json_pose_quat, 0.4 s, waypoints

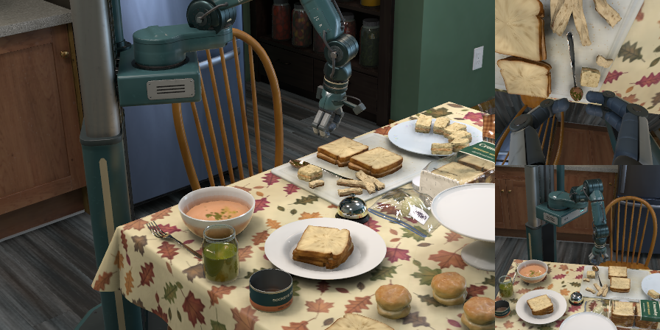R 462 -125 127, -12 13 -98, -68 -73 -1, 20, tips 0 -17 108, 10 17 109, -10 16 109. Camera 89 -2007 918, 8 91 -41, 99 -11 -3
{"arm": {"position": [0.462, -0.125, 0.127], "rotation": [0.039, -0.927, 0.365, 0.080], "gripper": 0.020, "thumb": [0.000, -0.017, 0.108], "index": [0.010, 0.017, 0.109], "middle": [-0.010, 0.016, 0.109]}}

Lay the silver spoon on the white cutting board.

{"arm": {"position": [0.462, -0.126, 0.129], "rotation": [0.040, -0.927, 0.365, 0.083]}}
